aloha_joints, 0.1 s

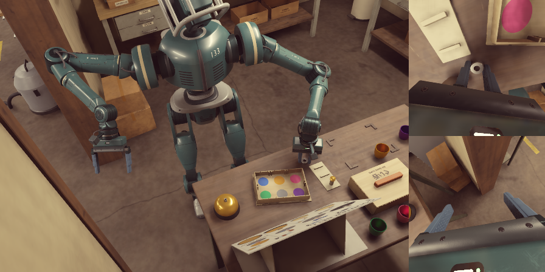R joints 24 111 -35 137 -118 52 68, 382 -406 206, 56 -15 -82, -26 -97 1, 110. L joints 29 58 -41 104 -119 91 9, 409 339 13, -1 1 -100, -40 -91 0, 27. Torso joints 423. Base. Camera 1180 -122 1145, -67 6 -74, 21 97 -11
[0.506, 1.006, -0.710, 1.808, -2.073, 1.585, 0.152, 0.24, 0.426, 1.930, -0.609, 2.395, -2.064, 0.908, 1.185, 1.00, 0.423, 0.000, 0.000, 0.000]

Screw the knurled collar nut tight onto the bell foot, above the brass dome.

[0.512, 1.011, -0.706, 1.816, -2.065, 1.595, 0.156, 0.15, 0.426, 1.931, -0.610, 2.395, -2.064, 0.908, 1.185, 1.00, 0.423, 0.000, 0.000, 0.000]
